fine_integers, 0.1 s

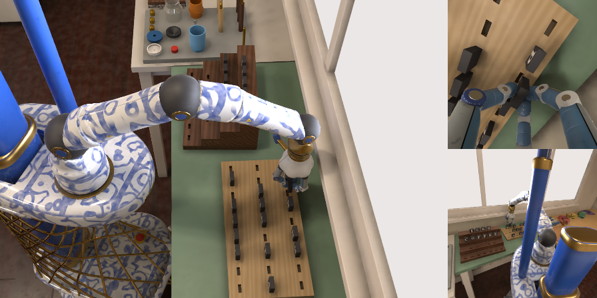R 596 196 72, 0 0 -100, 93 38 0, 8, tips 0 -15 147, 7 7 143, -7 7 143. Base. Camera 638 -535 1218, -19 55 -81, 94 33 1
59640,19611,7218,-17536,-26037,14,813,0,-1540,14677,710,741,14335,-742,748,14314,0,0,0

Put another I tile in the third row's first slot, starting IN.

58690,20238,11090,-17536,-26023,37,0,0,-140,13977,510,-258,14035,-536,-136,14013,5,-5,0
